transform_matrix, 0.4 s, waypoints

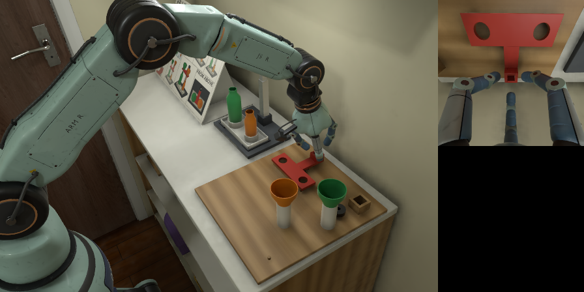R 626 -55 65, 23 -2 -97, 50 86 10, 42, tips 0 -29 146, 25 14 146, -25 14 147. Base. Camera 115 -603 714, 31 70 -65, 87 -48 -11
matrix: -0.834 0.501 0.231 0.626 0.512 0.859 -0.016 -0.055 -0.207 0.105 -0.973 0.065; gripper: 0.042; thumb: 0.000 -0.029 0.146; index: 0.025 0.014 0.146; middle: -0.025 0.014 0.147
base: 0.000 0.000 0.000

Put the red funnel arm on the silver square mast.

matrix: -0.852 0.519 0.071 0.627 0.520 0.854 -0.003 -0.055 -0.062 0.034 -0.997 0.043; index: 0.025 0.015 0.147
